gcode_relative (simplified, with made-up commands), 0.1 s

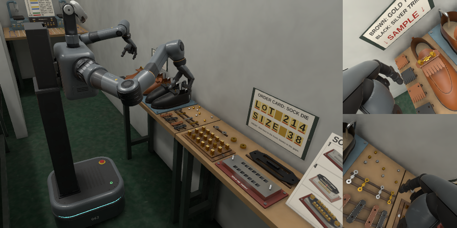R 497 -363 954, -37 -11 -92, 92 -20 -34, 71, tips 17 -13 122, 29 105 123, 6 44 75, -13 41 67. L 470 365 943, -35 8 -93, -92 -23 32, 54, tips 17 3 124, 27 -90 125, 6 -44 75, -13 -40 67. Base. Camera -139 -1425 1485, 42 77 -48, 88 -47 3

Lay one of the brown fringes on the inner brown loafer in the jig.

T1 G91 G1 X0.0 Y0.0 Z0.0 A0.0 B0.0 C0.0 S70.7
T2 G91 G1 X3.1 Y3.2 Z-5.0 A-0.2 B-1.1 C-3.9 S45.7
T2 M100 (index) -0.2 1.7 0.1
